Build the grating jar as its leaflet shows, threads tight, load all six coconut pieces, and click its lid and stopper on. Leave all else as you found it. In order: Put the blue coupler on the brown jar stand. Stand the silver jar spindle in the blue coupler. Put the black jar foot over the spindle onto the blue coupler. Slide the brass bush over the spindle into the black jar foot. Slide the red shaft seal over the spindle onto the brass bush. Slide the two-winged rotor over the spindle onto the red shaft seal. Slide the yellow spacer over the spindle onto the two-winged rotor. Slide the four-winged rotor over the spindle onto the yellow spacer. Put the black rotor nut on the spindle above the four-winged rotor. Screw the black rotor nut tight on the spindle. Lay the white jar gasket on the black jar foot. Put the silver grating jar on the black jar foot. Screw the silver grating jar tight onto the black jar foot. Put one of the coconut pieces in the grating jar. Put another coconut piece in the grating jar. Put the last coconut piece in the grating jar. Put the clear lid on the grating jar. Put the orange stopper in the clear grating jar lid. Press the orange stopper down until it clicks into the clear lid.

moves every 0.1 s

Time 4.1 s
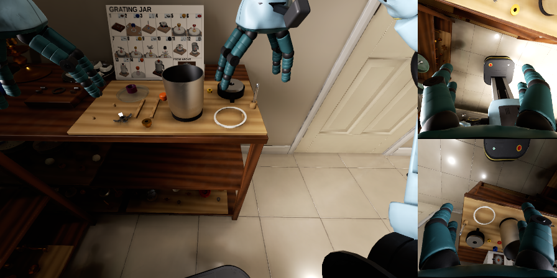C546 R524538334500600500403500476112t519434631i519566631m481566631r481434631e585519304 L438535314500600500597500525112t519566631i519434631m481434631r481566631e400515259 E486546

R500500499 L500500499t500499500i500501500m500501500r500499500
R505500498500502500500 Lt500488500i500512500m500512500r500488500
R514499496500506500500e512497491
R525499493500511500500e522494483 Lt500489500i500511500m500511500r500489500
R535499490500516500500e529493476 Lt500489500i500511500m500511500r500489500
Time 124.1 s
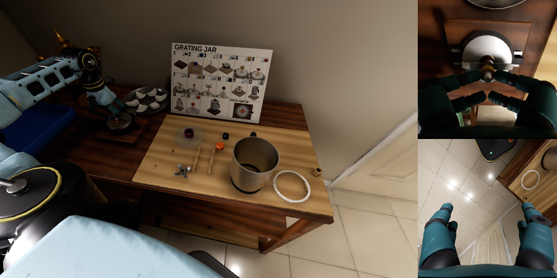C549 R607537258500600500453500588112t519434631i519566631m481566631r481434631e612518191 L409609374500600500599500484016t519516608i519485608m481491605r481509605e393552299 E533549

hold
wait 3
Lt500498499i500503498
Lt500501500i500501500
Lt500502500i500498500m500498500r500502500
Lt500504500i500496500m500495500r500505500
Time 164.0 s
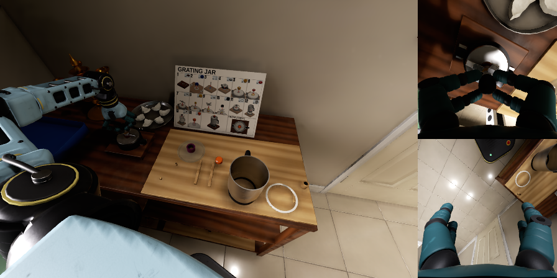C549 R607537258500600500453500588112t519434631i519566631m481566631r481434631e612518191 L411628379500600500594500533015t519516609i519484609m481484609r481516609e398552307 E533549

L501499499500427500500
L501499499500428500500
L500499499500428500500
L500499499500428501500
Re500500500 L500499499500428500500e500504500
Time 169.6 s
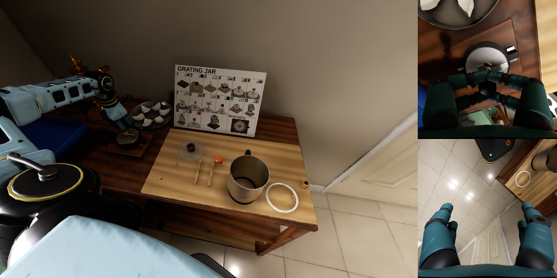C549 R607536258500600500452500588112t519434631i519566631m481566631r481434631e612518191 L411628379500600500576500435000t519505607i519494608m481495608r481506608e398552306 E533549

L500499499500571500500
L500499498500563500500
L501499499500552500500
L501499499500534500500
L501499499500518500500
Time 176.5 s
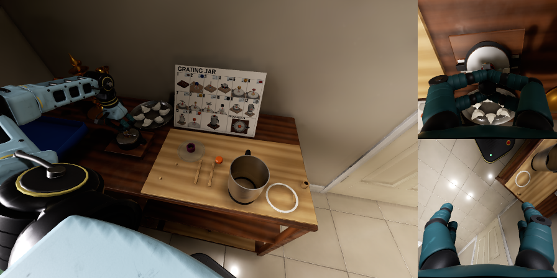C549 R607536258500600500453500588112t519434631i519566631m481566631r481434631e612518191 L411628379500600500408500538000t519504608i519494609m481495608r481506608e398551307 E533549

L500499499500573500500
L500499499500573500500
L501499498500573499500
L501499498500572499500
Re500500500 L501499499501572499500e499503499
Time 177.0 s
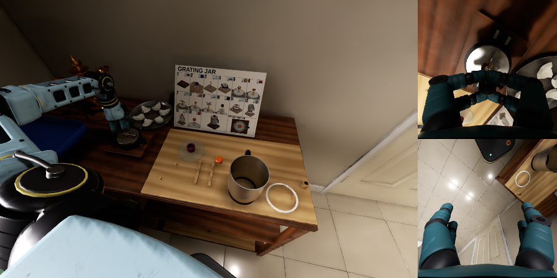C549 R607536258500600500452500588112t519434631i519566631m481566631r481434631e611517191 L411629379500600499484501599000t519504608i519494609m481495608r481506608e398551307 E533549

L500499499501572500500
L500499499501572500500
L500499499500573500500
L501499499500573500500
L501499499500572500500
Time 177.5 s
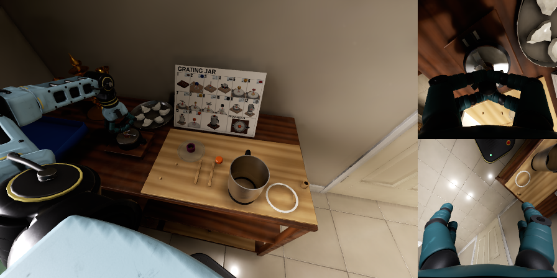C549 R607536258500600500453500588112t519434631i519566631m481566631r481434631e611517191 L411629379500600500575500566000t519504608i519494609m481495608r481506608e398552307 E533549

L501499498500572500500
L500499498500572499500
L500499498500573499500
L500499499500573499500
L500499499500572500500
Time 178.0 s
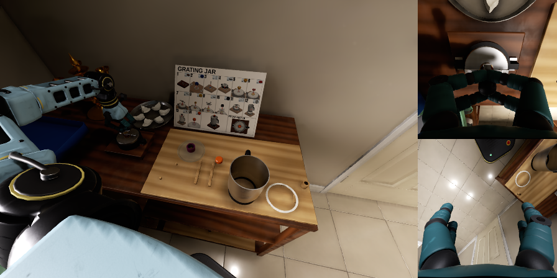C549 R607536258500600500452500588112t519434631i519566631m481566631r481434631e611517190 L411629379500600500596500471000t519504608i519494609m481495608r481506608e398552307 E533549

L500499499500572500500
L500499499500572500500
L500499499500571499500
L500499499500564499500
L501499499500553499500
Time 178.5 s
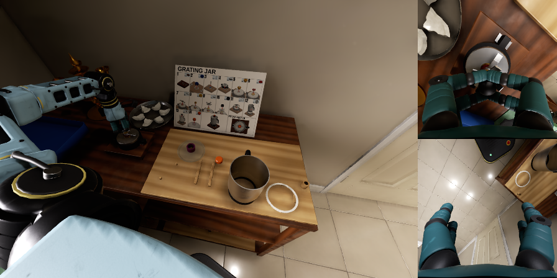C549 R607536258500600500453500588112t519434631i519566631m481566631r481434631e611517191 L411629379500600500529500404000t519504608i519494609m481495608r481506608e398552307 E533549

L501499499500535500500
hold
hold
hold
hold
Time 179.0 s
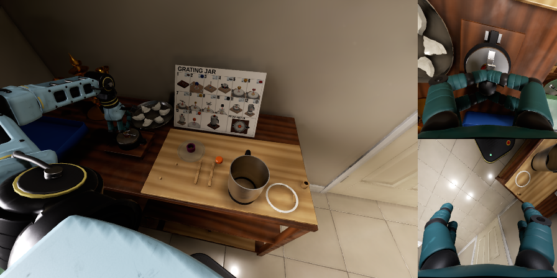C549 R607536258500600500453500588112t519434631i519566631m481566631r481434631e611517191 L411629379500600500499500400000t519504608i519494609m481495608r481506608e398552307 E533549

hold
Lt500495496i500509493m500508493r500491493
Lt500501499i500502497m500501497r500498497
Lt500508501i500494500m500492500r500506500
L500499498501499500500t500510501i500491501m500490501r500509501
Lt500510501i500491501m500490502r500509502
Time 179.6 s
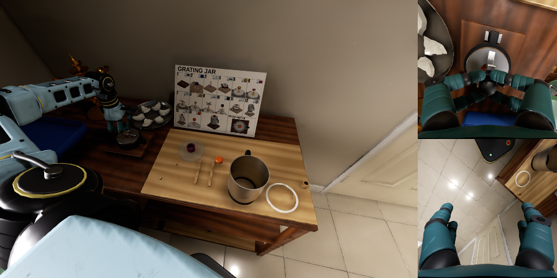C549 R607536258500600500453500588112t519434631i519566631m481566631r481434631e611517190 L411629379500600500499500400005t519511609i519490609m481490608r481510608e398551307 E533549

L500499498500497500500m500493501r500508501
L500499499500486500500t500502500m500497500r500503500
L500499499500471500500i500499500
L500499499500453500500t500499500m500501500r500499500
L500499499500439500500
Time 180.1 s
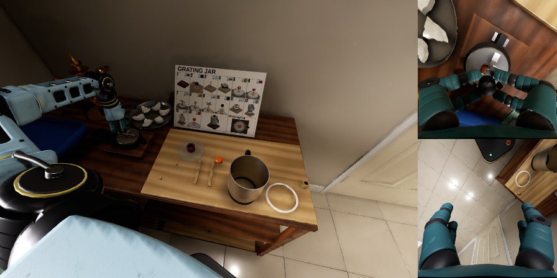C549 R607536258500600500453500588112t519434631i519566631m481566631r481434631e611517190 L411629379500600500534500406016t519516609i519484609m481484609r481516609e398551307 E533549

L500499499500430500500
L500498499500426500500
L500498499500424500500
L500498499500424500500
L500499499500424501500
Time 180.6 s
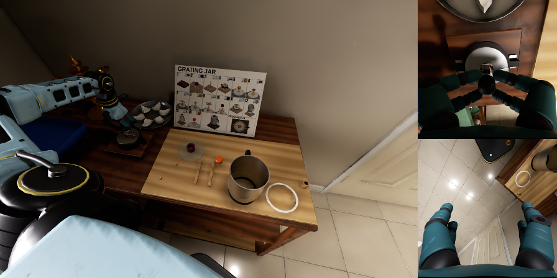C549 R607536258500600500453500588112t519434631i519566631m481566631r481434631e611517191 L411629379500600499598499481015t519516609i519484609m481485609r481515609e398551307 E533549

L500499499500424501500
L500499498500424501500
L501499498501424501500
L501499499501424500500
L500499499500424500500
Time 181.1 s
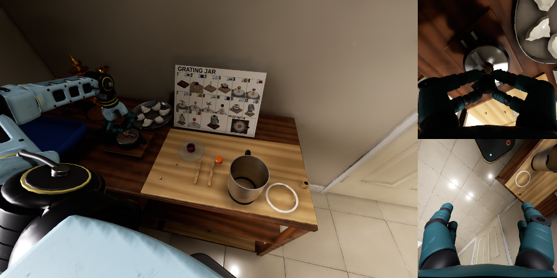C549 R607536258500600500453500588112t519434631i519566631m481566631r481434631e611517191 L411629379500600500564500577015t519516609i519484609m481485609r481515609e398551307 E533549

L500499498500423500500
L500499498500423500500
L500499499500424500500
L500499499500424500500
Re500500500 L500499499500424500500e500504500
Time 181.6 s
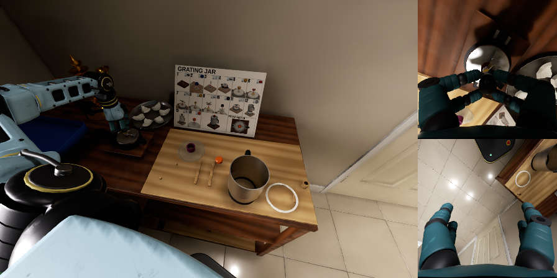C549 R607536258500600500453500588112t519434631i519566631m481566631r481434631e611517191 L411629379500600500463500593015t519516609i519484609m481485609r481515609e398550307 E533549

L500499499500424500500
L501499499500424500500
L500499498499424500500
L500499498499424500500
L500499499500423500500
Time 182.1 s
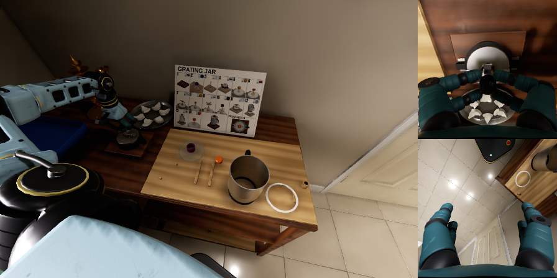C549 R607536258500600500453500588112t519434631i519566631m481566631r481434631e611517191 L411628379500600500401500513015t519516609i519484609m481485609r481515609e398551307 E533549

L500499499500423500500
L501499499500425500500
L500499499500433500500
L500499499500445500500
L500499499500464500500
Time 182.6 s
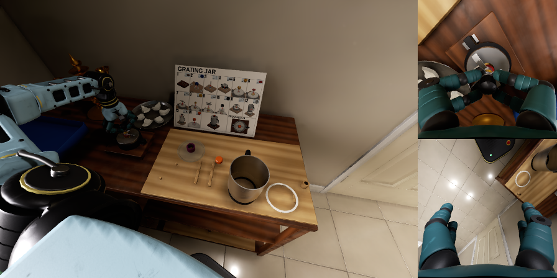C549 R607536258500600500452500588112t519434631i519566631m481566631r481434631e611517191 L411628379500600500427500432015t519516609i519484609m481485609r481515609e398551307 E533549

L500499499500481500500
hold
hold
hold
hold
Lt500495500i500505500m500505500r500495500
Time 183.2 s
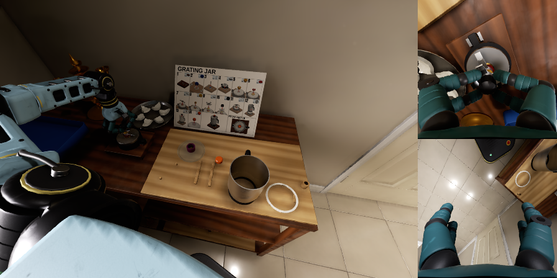C549 R607536258500600500453500588112t519434631i519566631m481566631r481434631e611517190 L411628379500600500439500421015t519515609i519484609m481485609r481515609e398551307 E533549

hold
Lt500495500i500505500m500505500r500495500
L500499498500501500500t500495500i500505500m500505500r500495500
L500500498t500495500i500505500m500505500r500495500
L501500499500503500500t500495500i500505500m500505500r500495500
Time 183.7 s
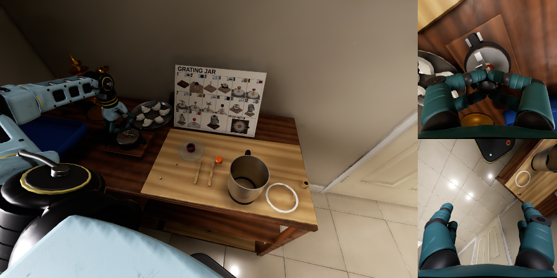C549 R607536258500600500453500588112t519434631i519566631m481566631r481434631e611517191 L411629379500600500438500421000t519507609i519491610m481492609r481508609e398551307 E533549

L501500499500513500500t500499499i500501499m500501499r500499499
L500500499500526500500t500497497i500506496m500505496r500495496
L500500499500543500500t500494495i500510492m500510493r500490493
L500500499500557500500t500492494i500513490m500512491r500488491
L500499499500565500500i500511491
